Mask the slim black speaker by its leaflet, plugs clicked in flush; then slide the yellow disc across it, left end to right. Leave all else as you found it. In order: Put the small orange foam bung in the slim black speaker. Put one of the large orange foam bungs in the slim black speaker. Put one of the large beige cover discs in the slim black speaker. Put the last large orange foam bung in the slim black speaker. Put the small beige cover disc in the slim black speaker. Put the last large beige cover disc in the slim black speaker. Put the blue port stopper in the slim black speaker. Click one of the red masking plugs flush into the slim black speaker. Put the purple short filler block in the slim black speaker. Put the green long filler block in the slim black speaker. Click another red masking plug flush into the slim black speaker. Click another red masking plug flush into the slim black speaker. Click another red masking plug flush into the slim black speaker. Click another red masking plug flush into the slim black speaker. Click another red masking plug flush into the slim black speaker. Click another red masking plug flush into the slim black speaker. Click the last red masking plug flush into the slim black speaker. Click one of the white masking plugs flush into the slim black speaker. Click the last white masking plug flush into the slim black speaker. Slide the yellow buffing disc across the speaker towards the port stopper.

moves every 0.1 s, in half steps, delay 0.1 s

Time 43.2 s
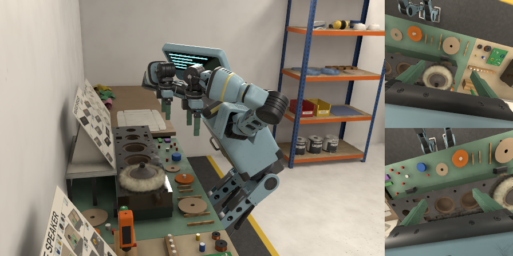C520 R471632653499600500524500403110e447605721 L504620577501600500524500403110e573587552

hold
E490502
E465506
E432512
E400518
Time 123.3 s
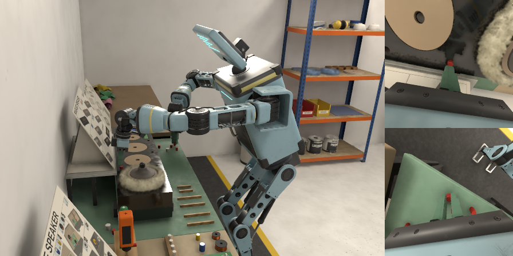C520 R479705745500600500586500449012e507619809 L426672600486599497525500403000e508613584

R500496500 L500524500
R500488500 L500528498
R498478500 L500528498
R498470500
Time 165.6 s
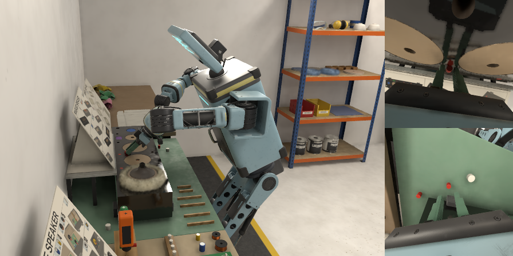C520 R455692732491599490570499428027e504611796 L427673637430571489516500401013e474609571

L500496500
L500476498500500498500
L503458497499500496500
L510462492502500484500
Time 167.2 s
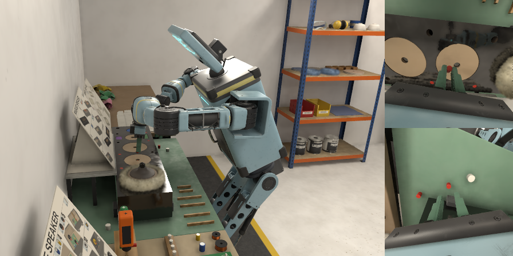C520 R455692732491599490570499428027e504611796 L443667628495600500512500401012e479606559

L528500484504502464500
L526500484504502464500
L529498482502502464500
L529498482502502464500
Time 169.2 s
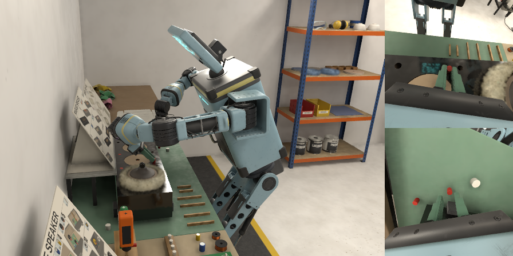C520 R456700732491599490570499428027e501612795 L461671616571571505507500400012e478618562

R500500500
hold
L500496500
L500474500e499478498
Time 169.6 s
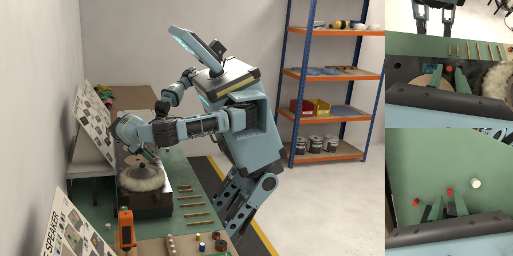C520 R456700733491599490570499428027e501612795 L461672616571571505507500400030e478618562

L500450500e499452496
L500452500500498508500e503450486
L500468502500496516497e510462476
L500488500498494524500e513470470
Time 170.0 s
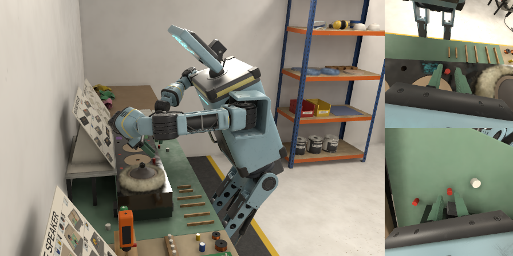C520 R456700733490599490570499428027e501612795 L462664616569573505507500400030e478610561

L500498500497492530500
L500502502496492534500
L500504502496492534500
L498502501496492534500
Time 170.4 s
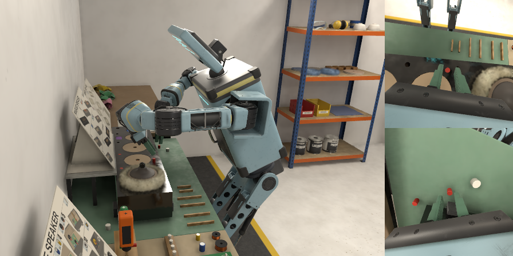C520 R456700732491599490570499428027e501612795 L462663617551586506513500401027e481604554

L498502500496494534500
L500502500496494534500
L500502500495492532500
L500500500495492532500e513470487
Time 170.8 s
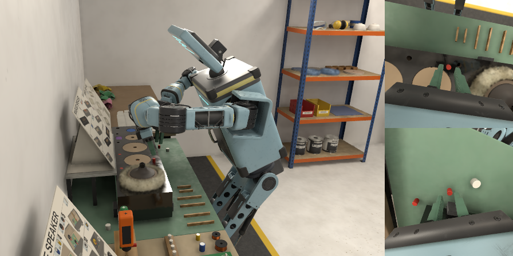C520 R456700732491599490570499428027e501612795 L462664617527596505518500402027e485600548

L500502500495492532500
L500508500494494525500
L498514500495496519500
L498512500
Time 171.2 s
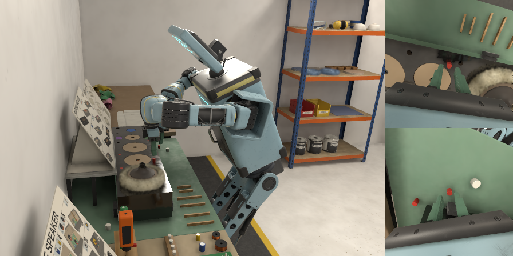C520 R456700733491599490570499428027e501612795 L462665616505600501524500403027e488595546

hold
hold
hold
R502508499500500502500 L502508500
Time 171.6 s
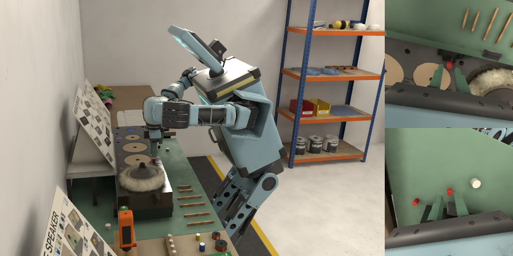C520 R456700732491599490570499428027e501612795 L461666616500600500525500403027e488595546

R505514497 L502516499
R504520499502500500500 L502522499
R502520500 L500520500
R500516500 L500514500
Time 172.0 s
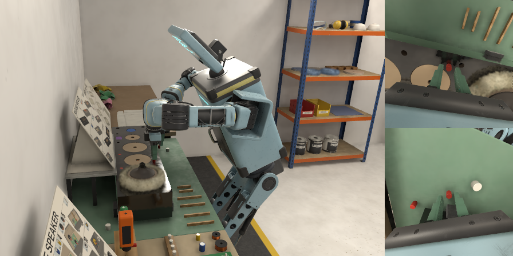C520 R457703732490599490570500428027e500613795 L462670616500600500525500403027e487597546

R500510500 L500508500
hold
R500500500
R500500500500500500473 L500500500500500502473
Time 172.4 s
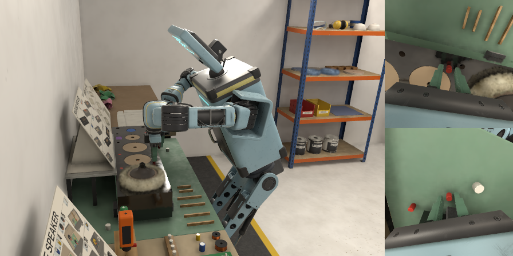C520 R457705732490599491570500428027e499614794 L462671616500600500525500403027e487598546

hold
hold
hold
R500494500 L500498500
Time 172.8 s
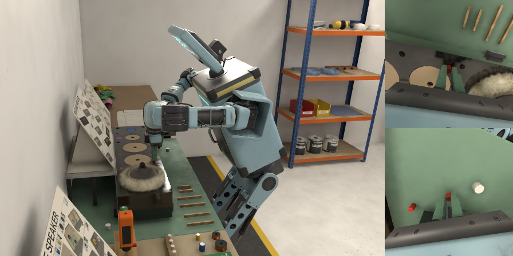C520 R457705732490599491570500428012e499614794 L462671616500600500525500403012e487598546

R500470500 L500482500
R500442500 L499466506500498500500
R499418498 L495472530500492500500
R497404493500502500500 L491488555500486498500e473486547
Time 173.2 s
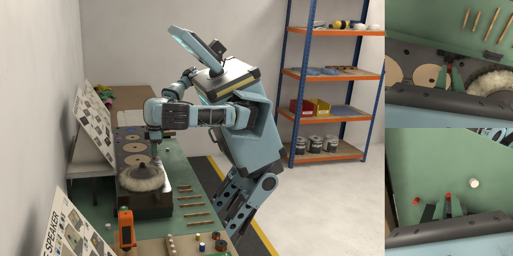C520 R456696732490599491570500428012e502612796 L461667617499600500526500403012e487596546

R492400490 L487498575500482498500
R484402482498504500500 L482500584500480500500
R471414466498506500500 L484502587500478500500
R459432449500508500500 L485502583500478502500
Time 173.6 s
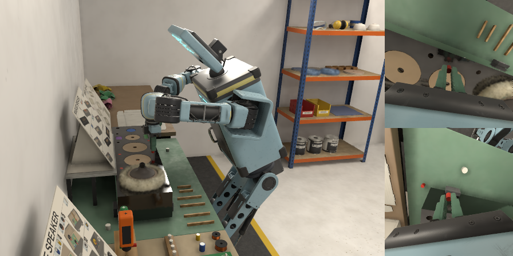C520 R455677730489599490568500427012e505609797 L459666631501600500537500407012e480595559

R444460433500512498500 L488512559501484502500
R433482425500514498500e389504449 L492520533502492500500e488510532
R430494420500514500500e394500442 L495516513e494504515
R430496420500514502500
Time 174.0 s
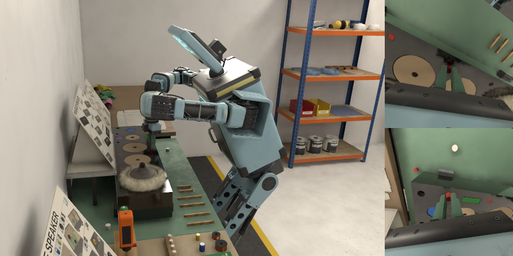C520 R441667715489599492561500421012e486610789 L456669645500600500548500412012e475597572

R432498420500516502500
R434500423500516502500
R440500432500512502500
R453500446500510500500
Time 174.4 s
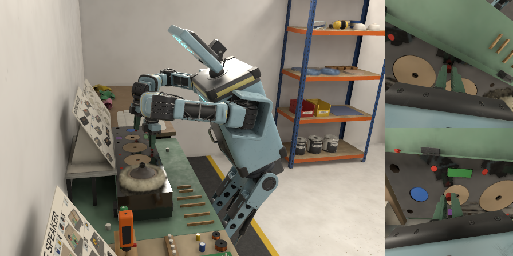C520 R427667697488599493551500414012e466610774 L456669645500600500548500412012e475597573

R474500469
hold
hold
hold
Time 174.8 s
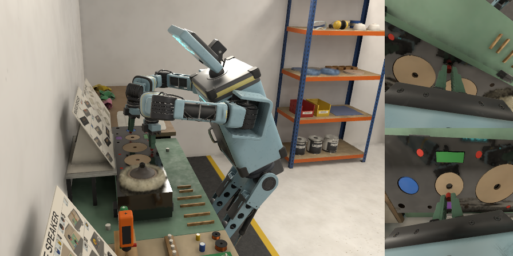C520 R422667692488599493548500412012e460611766 L456669645500600500548500412012e475597573

R500500500 L502508499
L505514497
L502514499
L500512500
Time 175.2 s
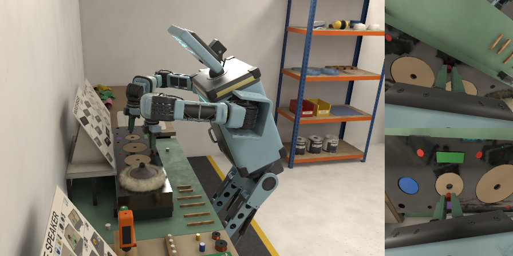C520 R422667692488599493548500413012e460611766 L457671645500600500548500412012e475598572

L500518500
L502520500
L500514500
hold
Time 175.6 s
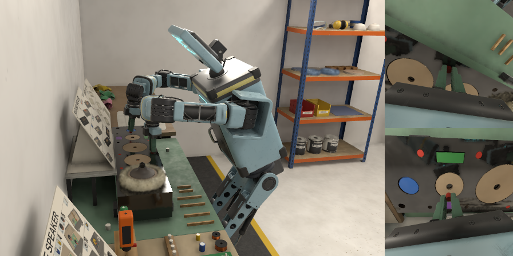C520 R422667692488599493548500413012e460611766 L457674645500600500548500412012e475599573

L500504500500500498500
hold
hold
L500500500500500500512
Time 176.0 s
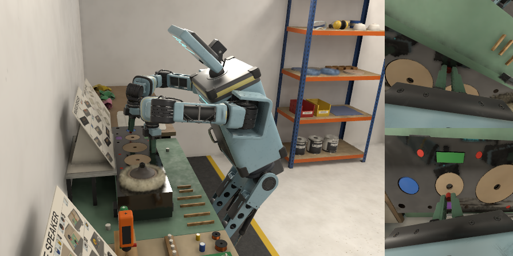C520 R422667692488599493548500413012e460611766 L457675645501600500548500412012e475600573

hold
hold
hold
L500498500
L500482500
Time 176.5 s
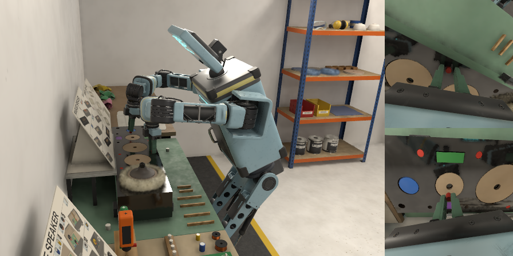C520 R422667692488599493548500413012e460611766 L457675645501600500548500412024e475600573

L500468500500500500476
L500476500
L500492500
hold
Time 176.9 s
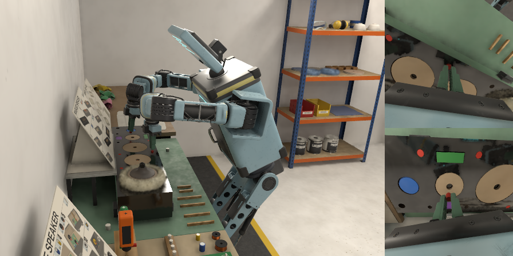C520 R422667692488599493548500413012e460611766 L457670645501600500548500412000e475598572

L498502500
L500514500
L500526500
L500528500
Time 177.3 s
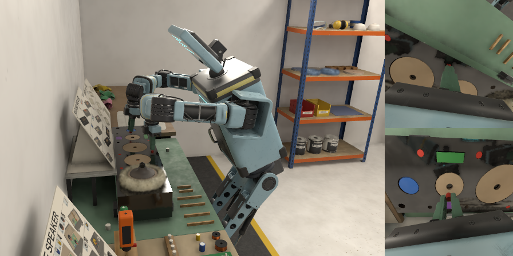C520 R422667692488599493548500413012e460611766 L457672645501600500548500412000e475599572

L500526500e499506504
L500526500e499504504
L500526500e497512503
Re500496502
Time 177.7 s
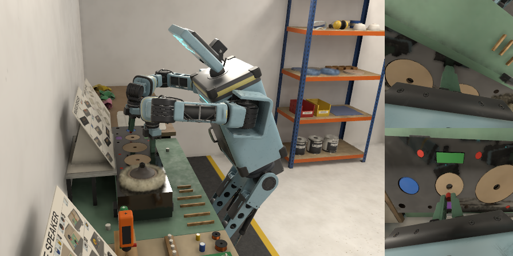C520 R422667692488599493548500413012e460610766 L457675645500600500548500412000e475600573

L500518500500500500530
L500496500
L501472496
L500468498
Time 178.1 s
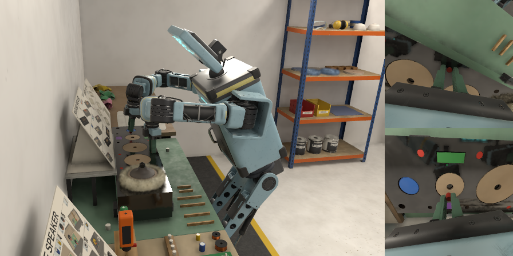C520 R422667692488599493548500413012e460610767 L457674645501600500548500412025e474600573

hold
L500498500
hold
hold
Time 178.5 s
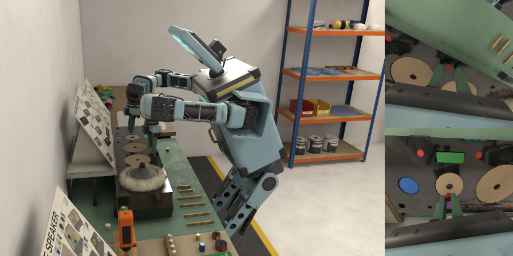C520 R422667692488599493548500413012e460610766 L457671645500600500548500412030e475598572

hold
R485494476500510500500 L486486472500488498500
R468486453500518500500 L469472441503474497500
R456486434500524500500 L457468420505466497500
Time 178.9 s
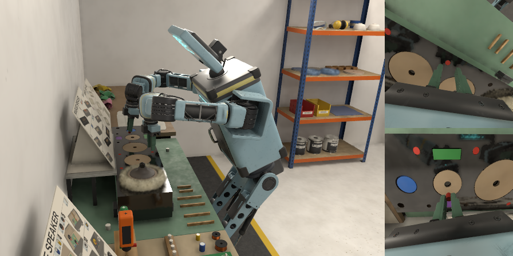C520 R420666689487599494544500410012e458610765 L455668641501600500554500416030e475597570

R453490427500526500500 L457474410503464495497e527486437
R457498437500524502500 L460478408503462495500
R466506451500520502500 L464480409503462495500
R482526473 L466480408505462497500
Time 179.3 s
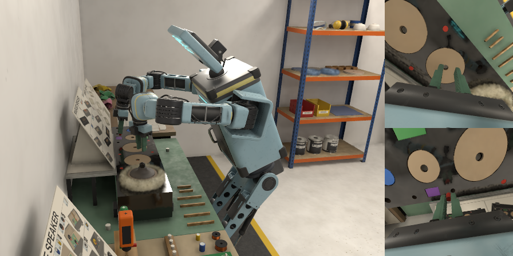C520 R410665675486599496527500404012e449609749 L446663622504600505575500434027e482595556

R494536490500504500500 L471482407505462497500
R500528500 L475484406505462497500e537498447
L479486407505462497500e538494451
L481488405505462497500
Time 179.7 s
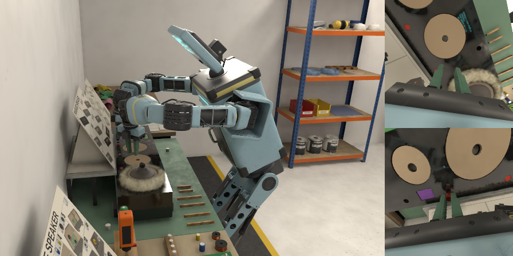C520 R409670672486599497524500403012e448612745 L440659602504599510591500457027e490595543

L485492406505462497500
L487492405504462499500
L492496404506462499500
R500500500 L496498404506462499500e544504461
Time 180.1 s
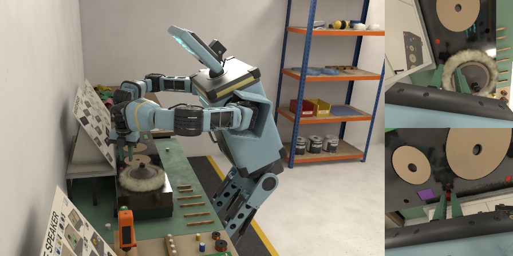C520 R409670672486599497524500403012e448612745 L437657583503599514598500482027e499596533

L500500403506462499500e546504463
L502502402506462501500e548508464
L507506401506462501500e551510465
L511512402504464501500e550510469
